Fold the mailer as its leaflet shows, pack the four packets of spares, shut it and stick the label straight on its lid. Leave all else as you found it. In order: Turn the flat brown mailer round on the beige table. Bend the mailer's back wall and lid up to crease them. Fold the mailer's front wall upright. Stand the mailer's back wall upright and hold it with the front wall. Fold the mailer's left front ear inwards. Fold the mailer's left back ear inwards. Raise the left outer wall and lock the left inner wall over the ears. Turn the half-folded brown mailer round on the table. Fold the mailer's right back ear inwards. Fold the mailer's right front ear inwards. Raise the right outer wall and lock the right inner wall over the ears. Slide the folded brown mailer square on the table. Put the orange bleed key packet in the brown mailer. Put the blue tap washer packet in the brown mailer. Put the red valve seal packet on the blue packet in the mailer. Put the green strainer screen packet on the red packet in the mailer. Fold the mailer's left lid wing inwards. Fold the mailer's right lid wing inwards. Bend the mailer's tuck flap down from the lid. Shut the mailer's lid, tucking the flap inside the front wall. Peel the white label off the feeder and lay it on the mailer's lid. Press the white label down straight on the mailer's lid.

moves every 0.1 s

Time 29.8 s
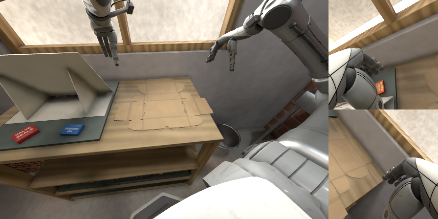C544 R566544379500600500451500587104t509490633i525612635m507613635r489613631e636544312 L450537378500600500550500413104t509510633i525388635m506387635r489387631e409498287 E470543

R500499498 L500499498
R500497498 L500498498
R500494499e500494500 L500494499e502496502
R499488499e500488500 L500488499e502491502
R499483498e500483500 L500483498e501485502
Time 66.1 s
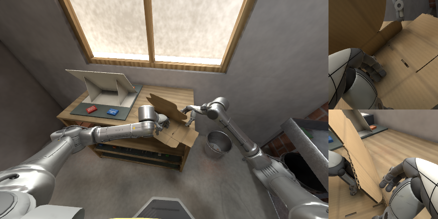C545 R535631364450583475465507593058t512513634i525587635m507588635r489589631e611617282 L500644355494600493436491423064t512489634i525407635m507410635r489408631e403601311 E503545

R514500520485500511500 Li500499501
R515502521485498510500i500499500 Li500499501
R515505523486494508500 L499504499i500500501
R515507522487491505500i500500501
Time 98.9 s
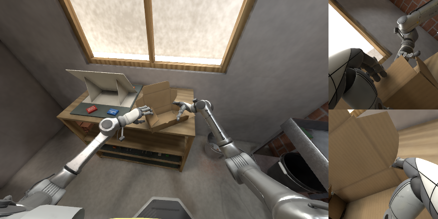C545 R517636387414544473480519596104t506461615i524634619m507634620r489634617e587623291 L477629369552570549435570470064t512489634i525409636m506410635r488409632e391625265 E503545

Rt499506504 L513509506488511499500
Rt499506504 L511509504487511498500
Rt499506504 L509509503488511498500
Rt499506504 L506506501492507499500i500501499
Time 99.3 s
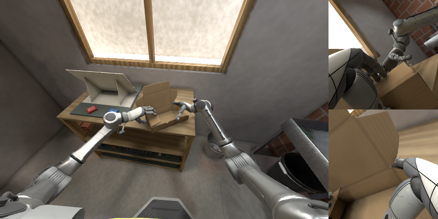C545 R517636387414544473480519596104t506461614i524633619m507634620r489634617e587623291 L481633370560575528432567469065t512491634i525409636m506409635r488409632e393622276 E503545

Rt499506504 Lt500499500m501500500
Rt499506504 Lt500495500i500501500r500503500
Rt499506504 Lt501491500i500502501m500502500r500505500
Rt499506504 L502501499500500501500t501491500
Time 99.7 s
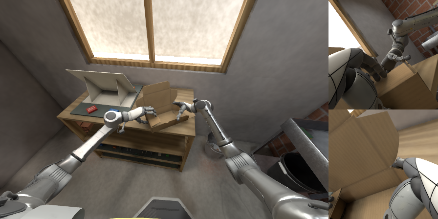C545 R518636387414544473480519596104t506461614i524633619m507634620r489634617e587623291 L482633370560575527431566469065t512490634i525411636m506409635r488413632e393621277 E503545

Rt499506504 L502503499497500506500t501492500m500503500
R500504498t499506504 L502506499495500512500t500492500
Rt499506504 L501507499493500515500t500494500m500502500
Rt499506504 L500507499493500516500t500498500i500501500
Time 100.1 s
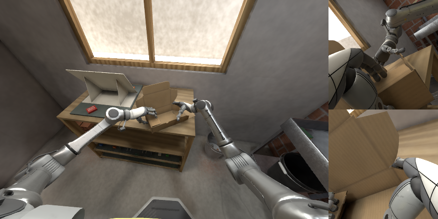C545 R517636387414543473480519596104t506461615i524633619m507634620r489634617e587623291 L481636369547586521422551464058t513484634i525410636m506410635r488414632e387613284 E503545

R500504498t499505504 L499507499493500516500t499501500m500501500e489470526
Rt499505504 L499506499493500515500i500500499e494472526
Rt499505504 L498506498493500515500t499504500i500499499m500499500r500495500
Rt499506504 L498506499494500515500r501494500
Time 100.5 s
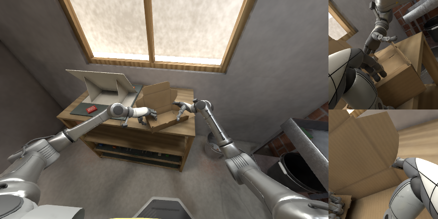C545 R517636387414543473480519596104t506461615i524633619m507634620r489634617e587623291 L480639368527596512413529460062t512487634i525409635m506409635r488411632e383600294 E503545

Rt499505504 L499506499494501514500r501494500
Rt499505504 L499506499494500512500r500498500
Rt499505504 L500506499495500511500i500500501r500501500
Rt499505503 L501506499495500510500i500501501
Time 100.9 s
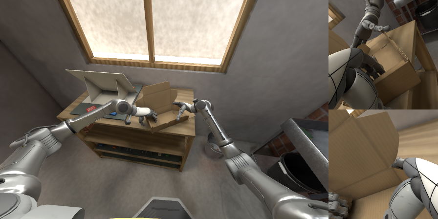C545 R517636387414543473480519596104t506461615i524633619m507634620r489634617e587623290 L478642368510599505410512459064t512489634i525408635m506408635r489408632e384593302 E503545

Rt499505503 L501507499495500510500
Rt499505503 L501506499496500509500m501501501
Rt499505504 L501504499498500506500
Rt499506504 Li500502500m500502500
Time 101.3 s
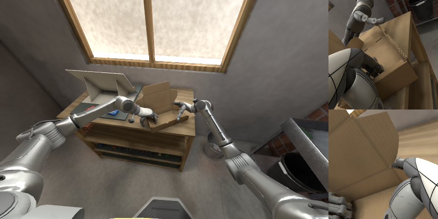C545 R517636387414543473480519596104t506461615i524633619m507634620r489634617e587623290 L478644367500600500409500458064t512489634i525409636m507409636r489409632e387590307 E503545

Rt499506504 Lm500501500
Rt499505504 Li500501500
Rt499506504 Lt500498500i500499500
Rt499505504 L500500499501500501500t501495500
Rt499505504 L500500499502500501500
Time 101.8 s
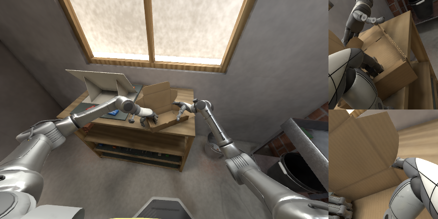C545 R517636387414543473480519596104t506461615i524633619m507634620r489634617e587623290 L478644367499600501409500458061t513486634i525409636m507409636r489408631e387590307 E503545

Rt499505504 L501500499503501502500t501496500
Rt499505503 L501500499503501502500t501496500
Rt499505503 L501499499504500502500
Rt499505503 L500499499503499501500t501497500
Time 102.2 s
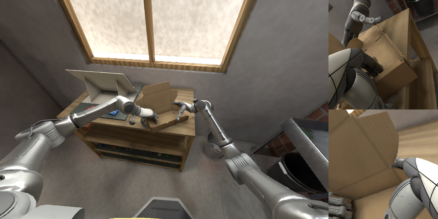C545 R517636387414543473480519596104t506461615i524633619m507634620r489634617e587623290 L479644367497600506409500459056t513481634i525409636m507409636r489408632e387589307 E503545

Rt499505504 L500499499502500501500t500497500
Rt499506504 L500499499t500497500m499501499r499500500
Rt499506504 L500498499t500497500i500499499
Rt499505504 L499498499i500499500
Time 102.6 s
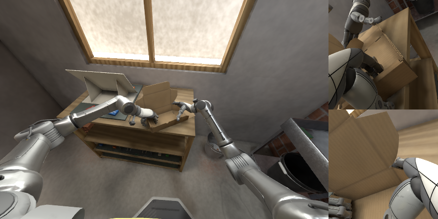C545 R517636387414543473480519596104t506461615i524633619m507634620r489634617e587623290 L479644367497600507409500459054t514478634i525408635m506408635r488407632e386589307 E503545

Rt499505504 L498497499t500498500m500501500
Rt499505504 Lt500498500m500501500r501500500
Rt499505503 L499497499t500498500i500499500m500501500
Rt499505503 L499497499t500498500m500501500
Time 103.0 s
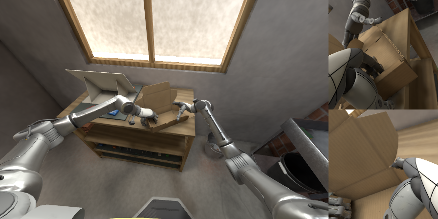C545 R517636387414543473479519596104t506461615i525633620m507634620r489634617e587623290 L478643367496600507409500459054t514476634i525406636m506406636r489406632e386588307 E503545

Rt499505504 L498497499t500498500i500499500m500501500r500500499
Rt499505504i500499501 Lt500498500m500501499r499500500
Rt499505504 L499498499m500501499
Rt499505503 Lt500498500i500499500m500500499r500501500
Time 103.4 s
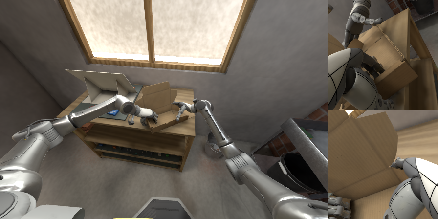C545 R517636387414543473480519596104t506461615i525633620m507634620r489634617e587623290 L478643367496600507409500459054t515474634i525404636m507404635r488405631e386588307 E503545

Rt499505504 Lr501500500
Rt499505504
Rt499505504 Lt500499500m500501500
Rt499505503 Lt500499500i499500500m500501500
Rt499505503
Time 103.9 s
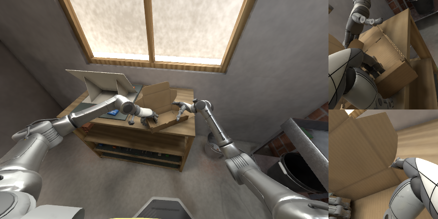C545 R517636387414543473480519596104t506461615i525633620m507634620r489634617e587623290 L478643367497600507409500459053t515472634i525402636m507402635r489404631e385588307 E503545

Rt499505503 Lt500499500m499500500
Rt499505504
Rt499505504
Rt499505504 Lt500501500i500502500m500501500
Rt499505504 Lt500492498i500507501m500504500r500502500
Rt499505503 L499499499t501480493i499514500m500508499r500503500
Rt499505503 L499498499t503470488i499520499m500511499r500505500
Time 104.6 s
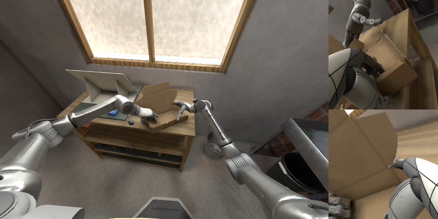C545 R517636387414543473480519596104t506461616i525633620m507634620r489634617e587623290 L478643367497600507409500459042t516463632i525406636m506405635r489405631e385588307 E503545

Rt499505503 Lt502476490i499519499m500510499r500506500
Rt499505504 L501496499t501476491i499518498m500510499r500505500
Rt499505504 Lt501476490i500513497m500509499r500505500
Rt499505504 L503496499t501475489i500511497m500508499r500505500
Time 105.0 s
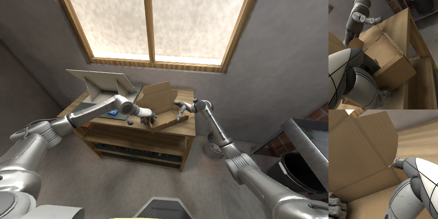C545 R518636387414544473480519596104t506461615i525633620m507634620r489634617e587623290 L477642367496600507409499459016t518453630i524424635m506418634r489412631e385588307 E503545

Rt499505504 L503497499t501475489i500509498m500507499r500505500
Rt499505503 L503497499t501475488m500505499r500505499
Rt499505503 Lt501476488i499511497m500504499r499505499
Rt499505503 Lt501475488i499512497m500504499r499505500
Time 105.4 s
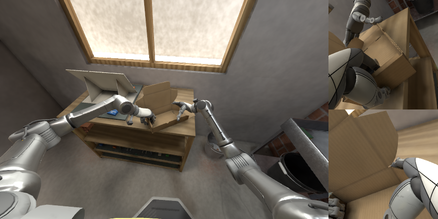C545 R518636387414544473479519596104t506461615i525633620m507634620r489634617e587623290 L476642366496600507409499459011t519451630i525424635m506423633r489418631e385587306 E503545

Rt499505504 Lt500476488r500504500
Rt499506504 Lt500476487i499512497m500504499r500504500
R499505498t499505504 Lt500476487i499512497m500505499r500504500
Rt499505504 Lt500476487r500504500
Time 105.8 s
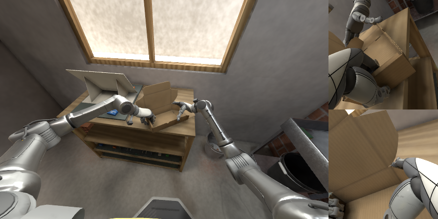C545 R518636387414544473479519596104t506461615i525633620m507634620r489634617e587623290 L476642366496600507409499459007t519449631i524426634m506426633r489424631e384587306 E503545

Rt499505504 Lt500475487r500504500
Rt499505504 Lt499475487r500504500
Rt499505504 Lt499475487m500503499
Rt499505503 Lt499475486i499510497
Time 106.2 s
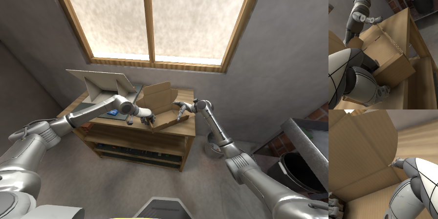C545 R518636387414544473479519596104t506461616i525633620m507634620r489634617e587623291 L476642366496600507409499459004t519448631i524428634m506427633r489428631e385587306 E503545

Rt499505503 Lt499475486m500504499r500501500
Rt499505503 Lt499475486
Rt499505504 L504497500t498475486
Rt499506504 Lt498475486r500500499
Rt499506504 L504497499t498475486r500501499
Rt499505504 L504496499t497475486i500510497r500503499
Rt499506504 Lt497475487
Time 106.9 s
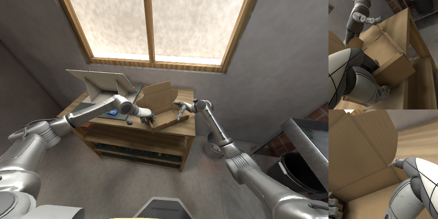C545 R518636387414544473479519596104t506461615i525633620m507634620r489634617e587623290 L476642366496600507409499459004t519448631i525428634m506428633r489428630e384587306 E503545

Rt499506504 Lt497475487
Rt499505504 Lt497475487r500503499
Rt499506504 L503497499t496475486
Rt499506504 Lt496475486
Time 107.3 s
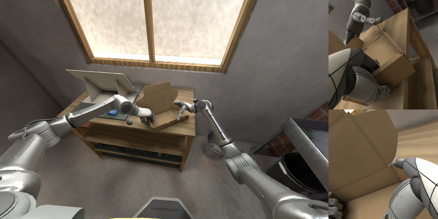C545 R518636387414544473479519596104t506461615i525633620m507634620r489634617e587623291 L476642366496600507409499459004t519448631i525428634m506427633r489428630e384587306 E503545

Rt499505504 Lt496475486m500505498
Rt499506504 L504497500t496475486
Rt499506504 Lt495475486
Rt499505504 Lt496483491i499507498m500503499r500502500
Rt499506504 Lt499496499i500502500m500501500r500501500
Rt499506504 Lt500499500i500501500m500501500r500501500e501495504
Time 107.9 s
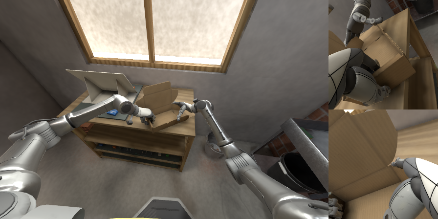C545 R518636387414544473479519596104t506461615i525633620m507634620r489634617e587623291 L476642366496600507409500459006t519450632i525428634m506428633r489428631e384587306 E503545

Rt499505504 Li500501500m500501500e497479510
Rt499506504 Le496465515
R499504499t499506504 Le497459517
Rt499505504 Le500458517
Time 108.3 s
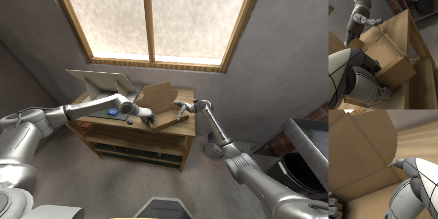C545 R518636387414544473479519596104t506461615i525633620m507634620r489634617e587623291 L476642366496600508409500459009t518452633i525428635m506428633r489428631e383575311 E503545

Rt499506504 Lt501493497e503459517
Rt499505504 Le505459516
Rt499505504 Lt502492496m500500499r500499500e509463516
Rt499505504 Lt502491496i500501499e511464515
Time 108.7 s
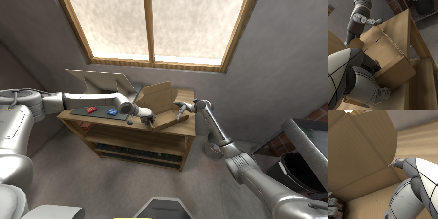C545 R518636387414543473479519596104t506461615i525633620m507634620r489634617e587623291 L476641366496600508409500459008t518452633i525427635m506427633r489428631e385558318 E503545

Rt499505503 Lt502490496e514465515
Rt499505503 Lt502490496r500501500e515466514
Rt499505503e497504496 Lt501495498i500497501m500496502r500499501e518468514
Rt499506504 Lt499502500i499499501m500497502r500501501e520472513
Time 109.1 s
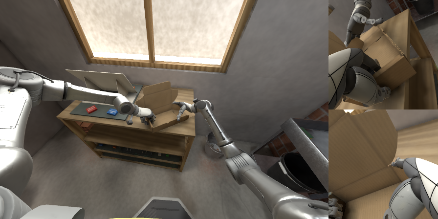C545 R518636387414544473479519596104t506461615i524633620m507634620r489634617e587623290 L476641366497600508409500459010t518451632i525425635m506425634r489427631e390543323 E503545

Rt499506504 Lt499499499i499502500m500499501r500501500e518474511
Rt499506504 Lt500494498i499506499m500502500r500503499e517481509
Rt499506504 Lt501491497i500506499e514486507
Rt499506504 Lt501491497
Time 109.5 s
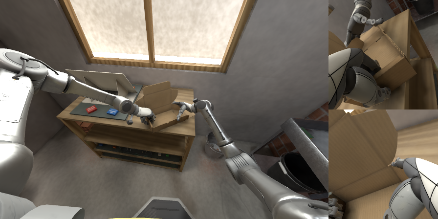C545 R518636387414544473479519596104t506461615i524633620m507634620r489634617e587623290 L476641366496600507409500459009t518452632i525428635m506426634r489429631e397533327 E503545

Rt499506504 L502500499503500501500t500493497i500503499m500501500
Rt499506504 L504501500508500503500t500496499i500501500e542468516
R499504499t499506504 L506499502513500505500t499499500i500499500m500499500e555461518
Rt499506504 L505499504516499507500t499499500i500498501e541476512
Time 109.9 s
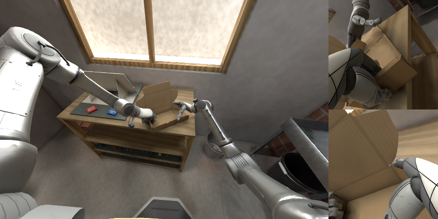C545 R518636387414543473479519596104t506461615i524634620m507634620r489634617e587623291 L477641368492598520409501459014t517456634i525427635m506426634r489429631e410522332 E503545

Rt499506504 L502501505517498509500t500497499i500498500e521495507
Rt499505504 L500503505517499509500t500497499m500499501r500499500e512506506
Rt499505504 L500503505517499508500i500499500e512510507
Rt499506504 L501502504516500507500e510513506
